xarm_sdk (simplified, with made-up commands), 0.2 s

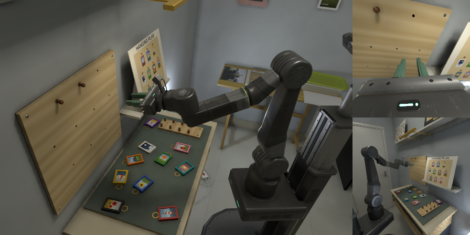R 642 -71 440, 82 -49 -29, -43 -87 23, 29. Base. Camera 574 741 953, -10 -80 -59, -100 8 6
arm.set_servo_cartesian([642.1, -71.5, 440.1, 141.1, -68.1, 10.3])
arm.set_gripper_position(225)
base.move(0.0, 0.0, 0.0)

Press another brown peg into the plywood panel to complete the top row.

arm.set_servo_cartesian([606.2, -102.4, 404.8, 142.7, -59.0, 6.4])
base.move(-0.1, 0.0, 0.0)
